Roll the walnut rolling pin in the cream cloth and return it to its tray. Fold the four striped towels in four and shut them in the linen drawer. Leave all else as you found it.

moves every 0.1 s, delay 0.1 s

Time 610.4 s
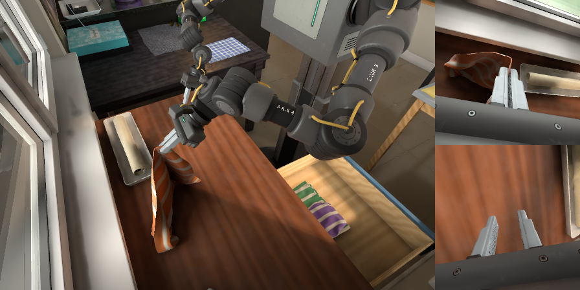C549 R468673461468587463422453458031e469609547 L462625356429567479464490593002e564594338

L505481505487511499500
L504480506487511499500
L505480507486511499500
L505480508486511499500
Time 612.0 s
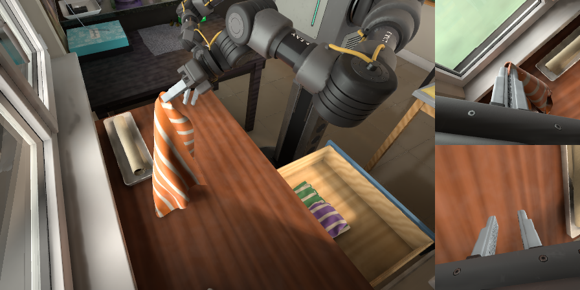C549 R468673461468587463422453458031e469609547 L467594371418554480521561577002e558561334

L500483512487511500500e499478502
L500485511487511499500
L500486511488510499500
L500487510488510499500
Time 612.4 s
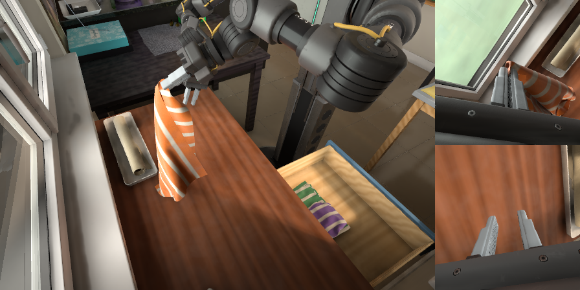C549 R468673461468587463422453458031e469609547 L467587376415550483533575558002e558552335

L500489510489509500500
L500489509489509500500
L500491508489508500500
L500492506490508500500
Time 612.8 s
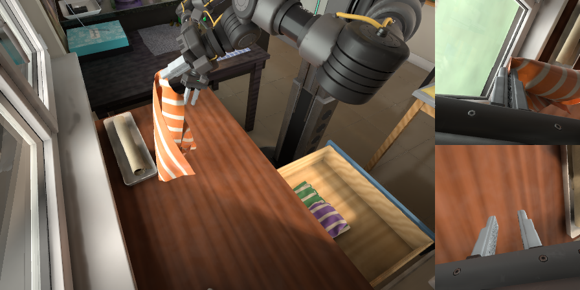C549 R468673461468587463422453458031e469609547 L467583379414549486539581543002e557549335

L500494505491507500500
L500496503492507500500
L500497502493506500500
L500498500495504500500
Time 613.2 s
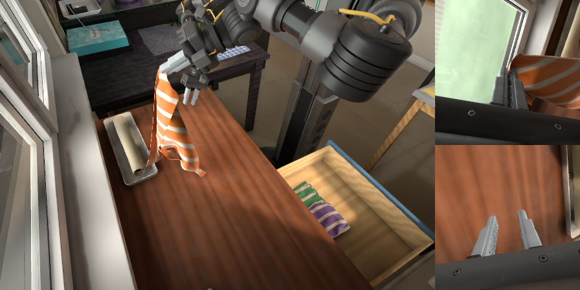C549 R468673461468587463422453458031e469609547 L466581382413547489543586526002e557548335

L500499500
hold
hold
Re501499501 Le499498500
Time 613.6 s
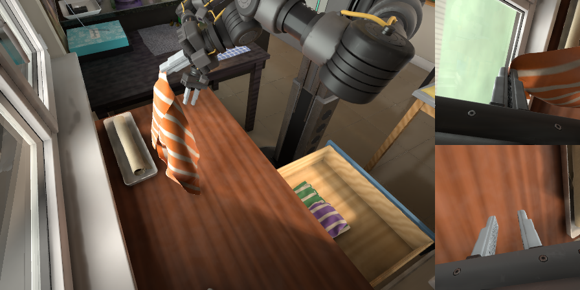C549 R468673461468587463422453458031e469609547 L466580382412547490544587523002e558548335

L501498500
Re504497503 L501494500e500493500
R501501500e506496504 L501490500e499490500
Re508493506 L500486500e499485500
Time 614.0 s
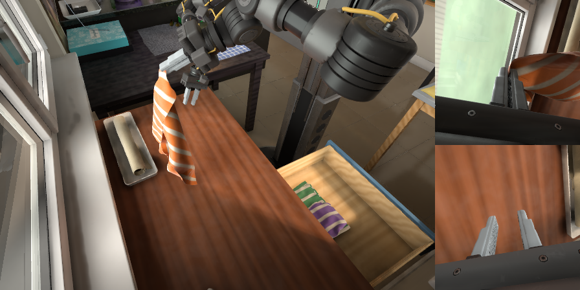C549 R468673461468587463422453458031e469609547 L466579382412547490544587523002e558547335

Re509492507 L500484501e499483500
Re509490507 L500481500e499481500
Re509489506 L500479500e499480500
Re508489505 L501479500e500480500
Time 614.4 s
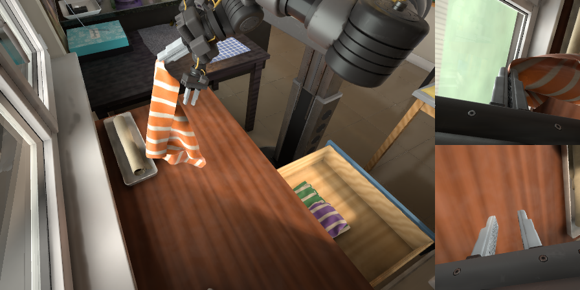C549 R468673461468587463422454458031e472605550 L466573382412547490544587523002e558540335

Re508489504 L501481500e500481500
R500499500e506490503 L500484500e499483500
Re505491502 L500487500e499487500
R500499500 L500491500
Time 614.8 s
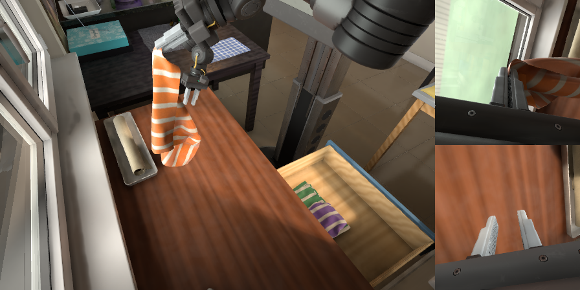C549 R468673461468587463422453458031e475601551 L466565382412547490544587523002e558533335

hold
hold
hold
hold
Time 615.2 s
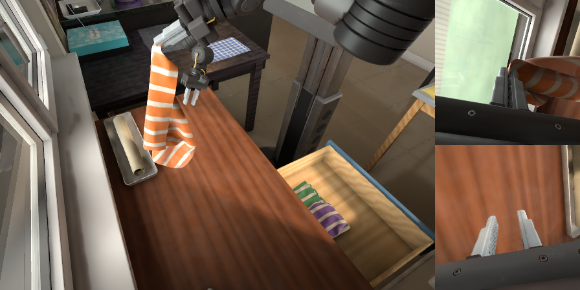C549 R468673461468587463422453458031e476600551 L466563382412547490544587523002e558531335

hold
hold
hold
hold
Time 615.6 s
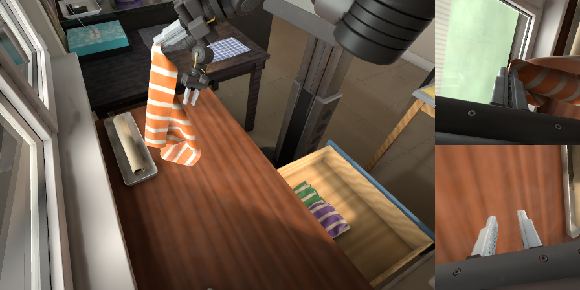C549 R468673461468587463422453458031e476600551 L466563382412547490544587523002e558531335

hold
hold
hold
hold
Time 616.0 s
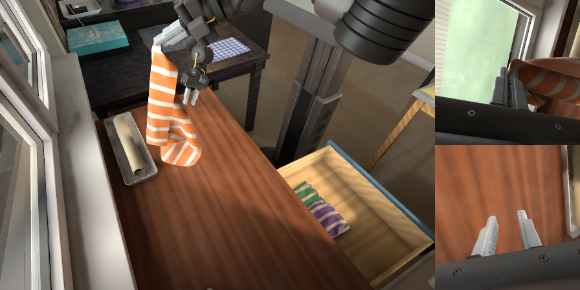C549 R468673461468587463422453458031e476600551 L466563382412547490544587523002e558531335

hold
hold
hold
hold
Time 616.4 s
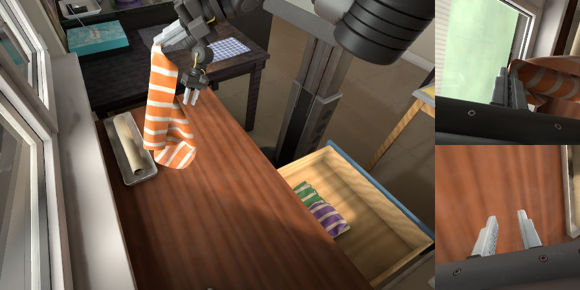C549 R468673461468587463422453458031e476600551 L466563382412547490544587523002e558531335

hold
hold
hold
hold
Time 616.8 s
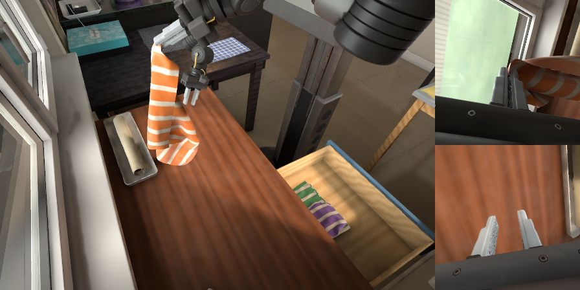C549 R468673461468587463422453458031e476600551 L466563382412547490544587523002e558531335

hold
hold
hold
hold
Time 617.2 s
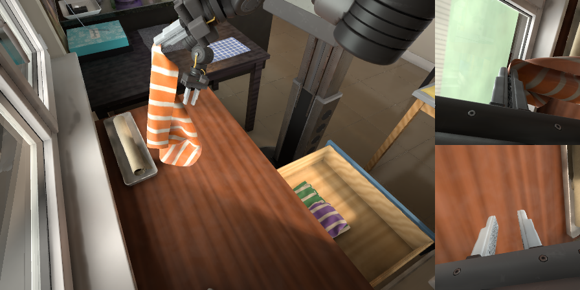C549 R468673461468587463422453458031e476600551 L466563382412547490544587523002e558531335

hold
hold
hold
hold
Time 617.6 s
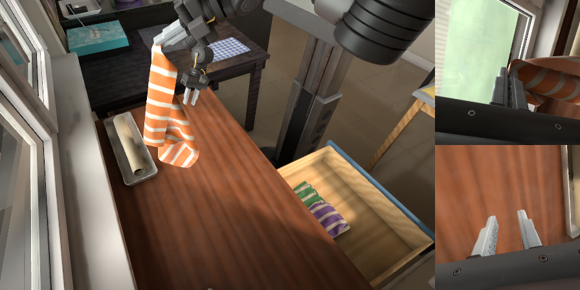C549 R468673461468587463422453458031e476600551 L466563382412547490544587523002e558531335

hold
hold
hold
hold
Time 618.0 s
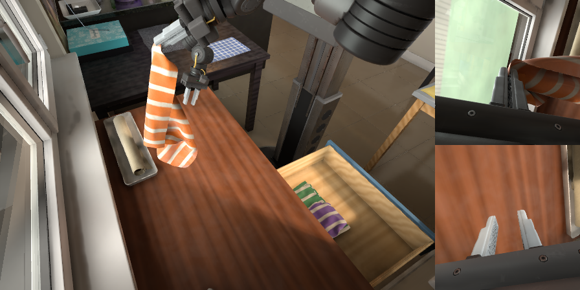C549 R468673461468587463422453458031e476600551 L466563382412547490544587523002e558531335

hold
hold
hold
hold
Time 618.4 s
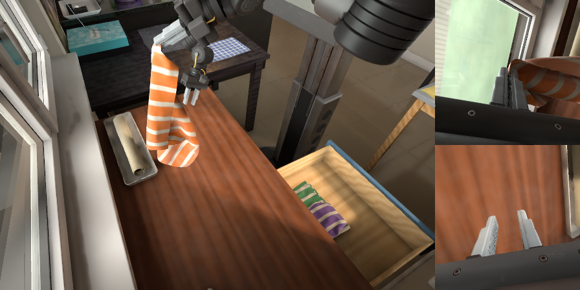C549 R468673461468587463422453458031e476600551 L466563382412547490544587523002e558531335

hold
hold
hold
hold
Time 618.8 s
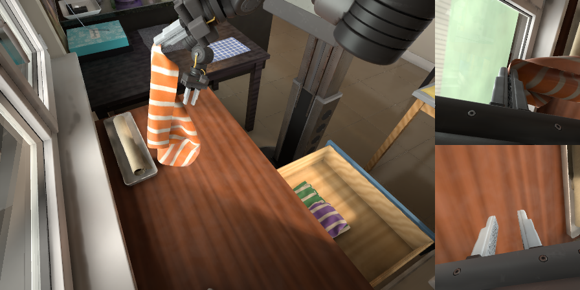C549 R468673461468587463422453458031e476600551 L466563382412547490544587523002e558531335

hold
hold
hold
hold
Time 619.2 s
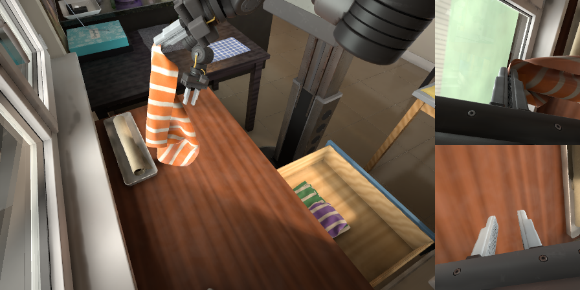C549 R468673461468587463422453458031e476600551 L466563382412547490544587523002e558531335

hold
hold
hold
hold
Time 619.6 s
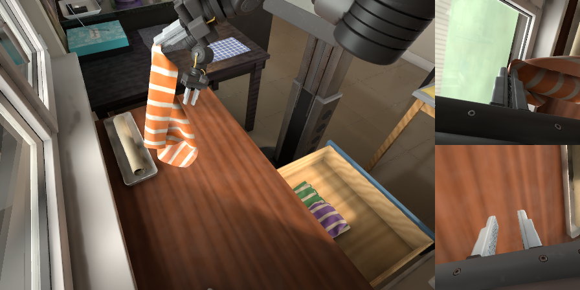C549 R468673461468587463422453458031e476600551 L466563382412547490544587523002e558531335

hold
hold
hold
hold
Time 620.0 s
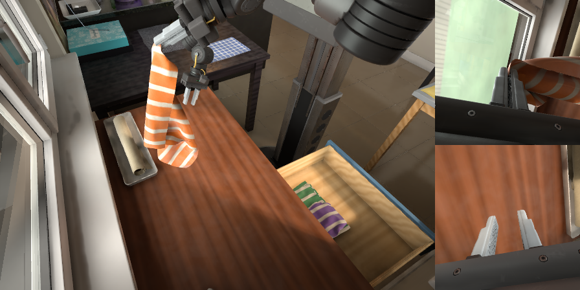C549 R468673461468587463422453458031e476600551 L466563382412547490544587523002e558531335

hold
hold
hold
hold
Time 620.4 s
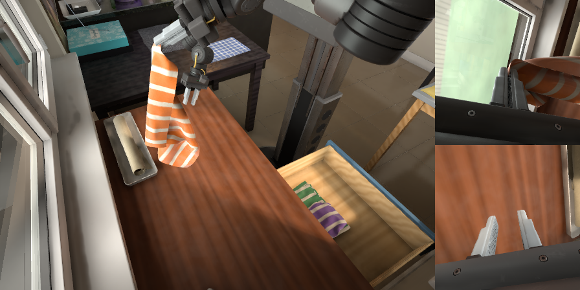C549 R468673461468587463422453458031e476600551 L466563382412547490544587523002e558531335

hold
hold
hold
hold
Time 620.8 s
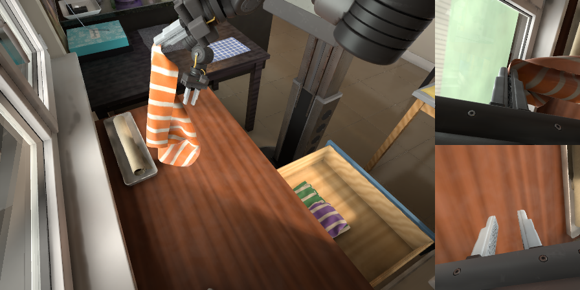C549 R468673461468587463422453458031e476600551 L466563382412547490544587523002e558531335

hold
hold
hold
hold
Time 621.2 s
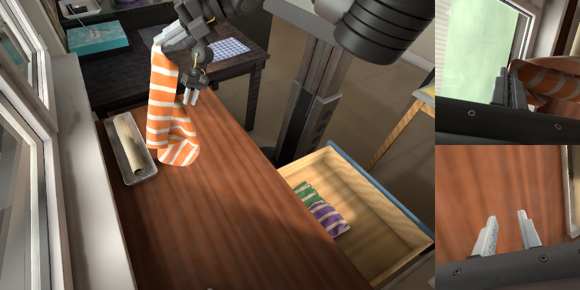C549 R468673461468587463422453458031e476600551 L466563382412547490544587523002e558531335

hold
hold
hold
hold
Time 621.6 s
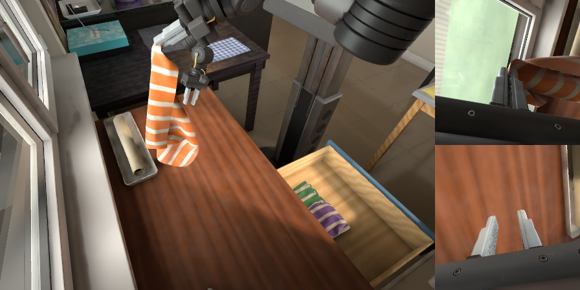C549 R468673461468587463422453458031e476600551 L466563382412547490544587523002e558531335

hold
hold
hold
hold
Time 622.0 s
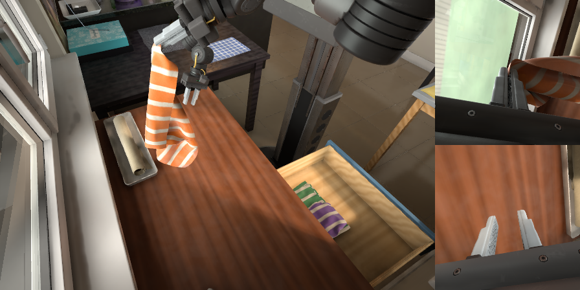C549 R468673461468587463422453458031e476600551 L466563382412547490544587523002e558531335

hold
hold
hold
hold
hold
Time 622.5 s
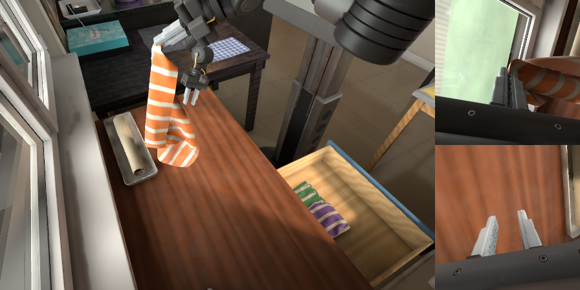C549 R468673461468587463422453458031e476600551 L466563382412547490544587523002e558531335

hold
hold
hold
L500466500
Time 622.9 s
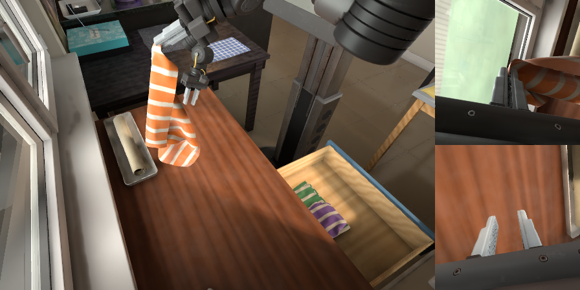C549 R468673461468587463422453458031e476600551 L466563382412547490544587523002e558531335

L500437500e506443509
L501444502e507446509
L502487502e503481504
L500554500e494536494
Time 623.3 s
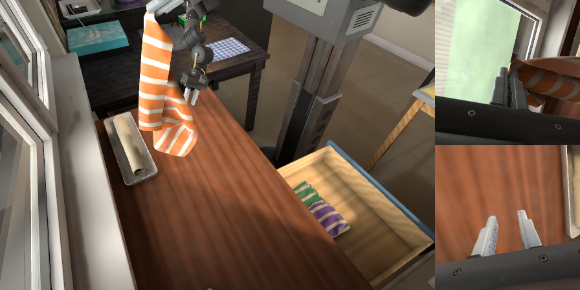C549 R468673461468587463422453458031e476599551 L467546382412547490544587523002e560515337

L498609497e496582485
L499571496
L500465497
L502396501500500500500
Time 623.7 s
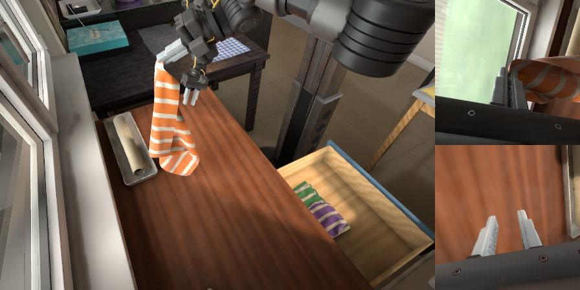C549 R467673461468587463422454458031e476600551 L466574382413547490544587523002e559535334

L506421507e504442512
L504492507e500491503
L498572499e495549491
L495613493e496585486
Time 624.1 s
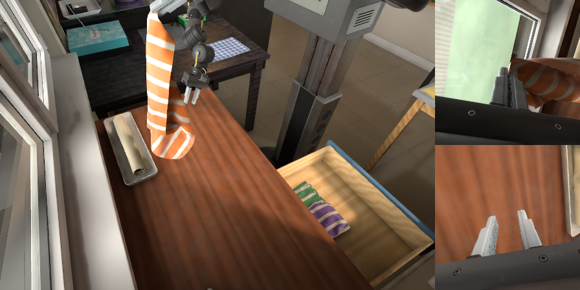C549 R469673462468587462422453458031e476599551 L467550384412547489544587522002e560516337

L497545492e501534493
L501445497e503459506
L505426505e503445508
L507479510e500484504
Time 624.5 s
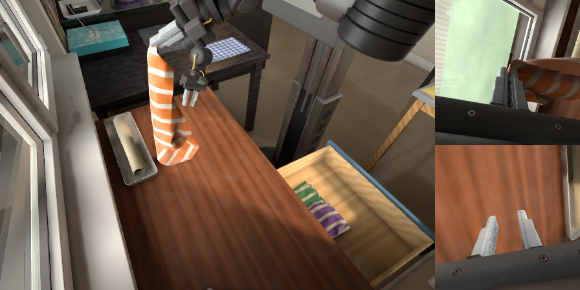C549 R467673459468587463422454458031e476599551 L465557379412546490543587523002e559527335

L502515505
L496514495
hold
hold
